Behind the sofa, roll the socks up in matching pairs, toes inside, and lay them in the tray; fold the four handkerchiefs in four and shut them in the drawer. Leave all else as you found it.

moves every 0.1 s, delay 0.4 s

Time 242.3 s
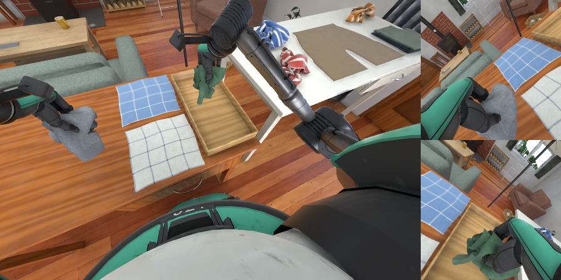C562 R499582352500600502469498595012t515530625i522558626m505557626r487553623l472552610e575577298 L411583303500600500533500406010t517470625i521445626m504446626r487451622l473451609e376530206 E485555

R490513535504497502500
R490515535504497502500
R489518534504497502500
R489518531504497502500
R493512519
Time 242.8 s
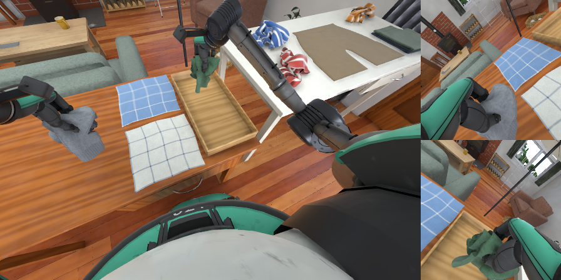C562 R494587374497600507463493592012t515531625i522558626m505557626r487553623l472552610e569574302 L411583303500600500533500406010t517470625i521445626m504446626r487451622l473451609e376530206 E485555

R497504507
R500500501502500500500
hold
hold
hold
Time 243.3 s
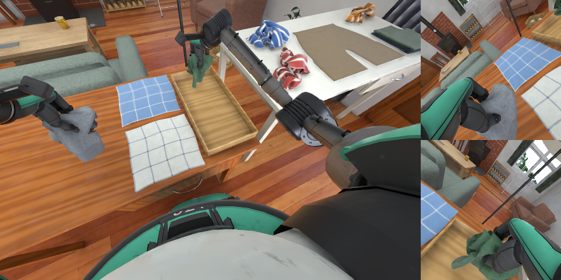C562 R489595389494599511458488590012t515531625i522558626m505557626r487553623l472552610e561572304 L411583303500600500533500406010t517470625i521445626m504446626r487451622l473451609e376530206 E485555

hold
R500499499
hold
hold
R501504499
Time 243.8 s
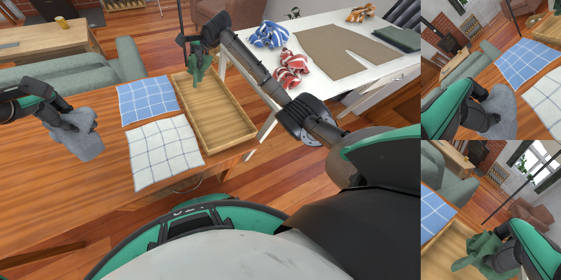C562 R489596390495599513458486590012t515531625i522558626m505557626r487553623l472552610e561573304 L411583303500600500533500406010t517470625i521445626m504446626r487451622l473451609e376530206 E485555

R501510498499500500500
R502512497
R502511496498500499500e505501498
R503509494498500499500
R503507493497500499500
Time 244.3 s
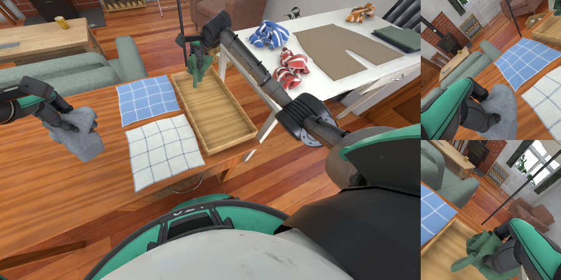C562 R489596389494599513458486590012t515531625i522558626m505557626r487553623l472552610e561573304 L411583303500600500533500406010t517470625i521445626m504446626r487451622l473451609e376530206 E485555

R504506491497500499500
R505505490497500498500
R505504489496500498500
R505503488496500498500
R506504489495500498500
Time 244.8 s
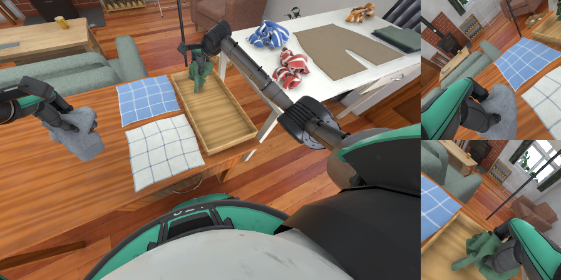C562 R490602387496599509458490590012t515531625i522558626m505557626r487553623l472552610e563574303 L411583303500600500533500406010t517470625i521445626m504446626r487451622l473451609e376530206 E485555

R505504489495500498500
R504505490494501497500
R504506491493501497500
R504507492492500496500
R504507492492500496500
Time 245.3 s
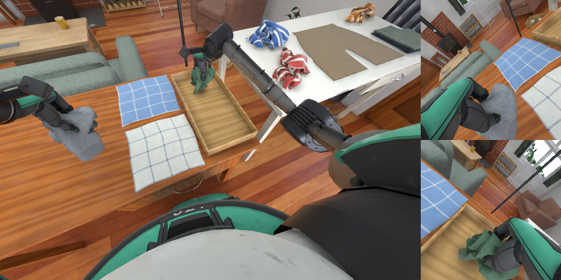C562 R493604381499600502457498590012t516531625i522558626m505557626r487553623l472552610e566575302 L411583303500600500533500406010t517470625i521445626m504446626r487451622l473451609e376530206 E485555

R504508492492500496500
R504508492492500497500
R502505494495500498500
R501501498498500499500
Rr501497499
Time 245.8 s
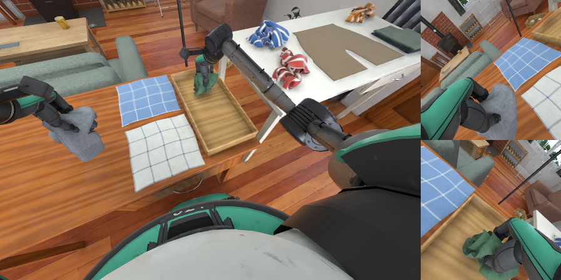C562 R496607376505599491458510590012t516531625i522558626m505557625r487553623l472552610e565575302 L411583303500600500533500406010t517470625i521445626m504446626r487451622l473451609e376530206 E485555

hold
hold
Rm500494498
hold
hold
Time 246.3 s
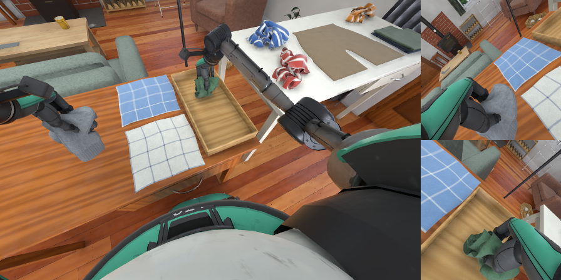C562 R497610373508598482458520589011t516531625i522558626m505556625r487553623l472552610e564574303 L411583303500600500533500406010t517470625i521445626m504446626r487451622l473451609e376530206 E485555

R500501500497501500500
R501503499494501500500
R500504499493501500500
R500504499492501501500
R500503499492501501500
R501503500492502500500
R501504499492502500500
R501504499492501500500
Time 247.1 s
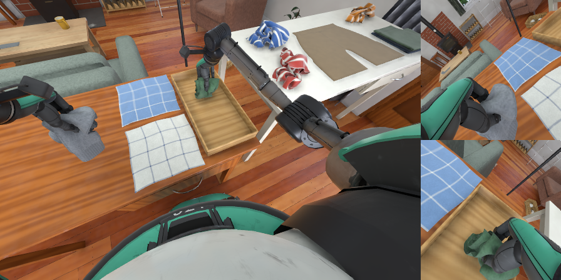C562 R497611372508596474460527587011t516531625i522558626m504556626r487553623l472552610e562574303 L411583303500600500533500406010t517470625i521445626m504446626r487451622l473451609e376530206 E485555

R501504500493501501500
R500504499493501501500
R500503499495501500500
hold
hold
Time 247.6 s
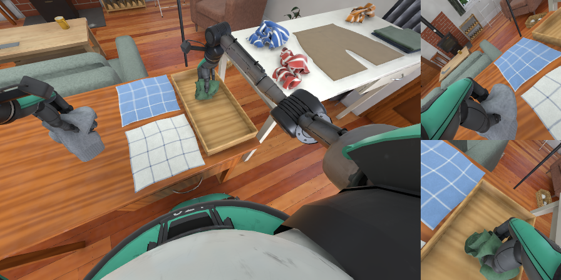C562 R497613372507592461461538584011t516531625i522557626m504556626r487552623l472552610e557571305 L411583303500600500533500406010t517470625i521445626m504446626r487451622l473451609e376530206 E485555

R501499499501500500500
R501499499502500501500t500512497i499497499m500501500r499504501l498506501
Rt499492500i500515501m500513501r499522502l497517503
R501500500502501501500t499475500i500529500m500532500r499533500l498533501
R501500499502501501500t499471499i499526500r500534498l501533497
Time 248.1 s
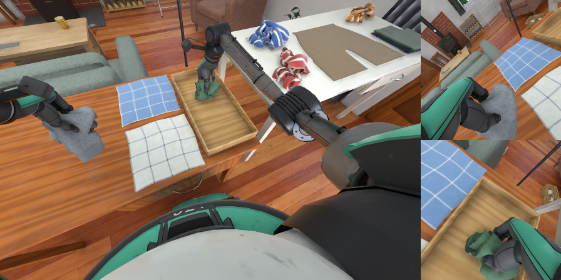C562 R497614371506589455462544581011t516531625i522557626m504556626r487552623l472552610e555570306 L411583303500600500533500406010t517470625i521445626m504446626r487451622l473451609e376530206 E485555

R501500499502500501500t500475499i499523498m500520499r502521497
R500499499502499501500t500489499i500511499m500510499l502511497
R500499500503500501500t500498500i500505499l501507498
R500500500503500501500r500501500
R500500499502500501500l501502499
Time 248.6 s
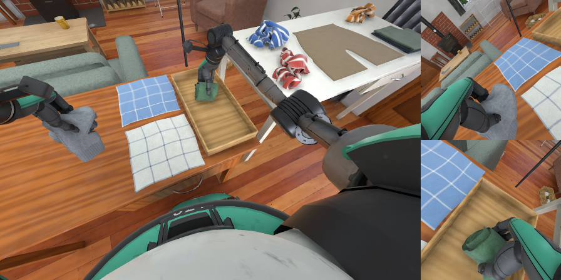C562 R498614371504591458462540583056t515511625i521582626m504582626r486583623l469582611e557571305 L411583303500600500533500406010t517470625i521445626m504446626r487451622l473451609e376530206 E485555

R500499499502500501500
R500499500503500501500
hold
R500500499502500500500
R500500499503500500500
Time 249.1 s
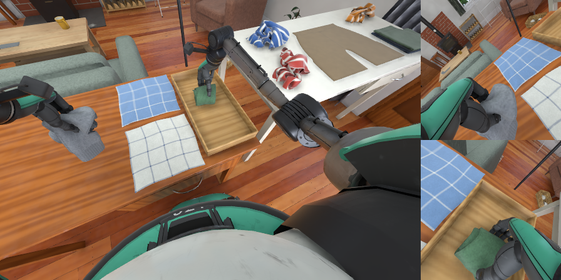C562 R497614371502593462461535585075t515502624i521592625m504592625r488593622l473592608e559573304 L411583303500600500533500406010t517470625i521445626m504446626r487451622l473451609e376530206 E485555

R500500499503499501500
R501499500502499501500
R501499500502500501500
R500499500503500501500
hold
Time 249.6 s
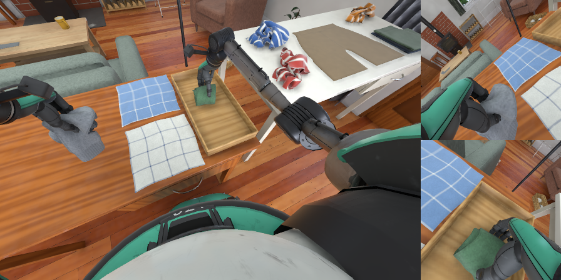C562 R497614371502594467460531587075t515502625i521592625m504592625r488593622l473591608e561575303 L411583303500600500533500406010t517470625i521445626m504446626r487451622l473451609e376530206 E485555

R500499499502500500500
R500499499503500500500
R500499500503500501500
R500499500502500501500
R500500500502500501500
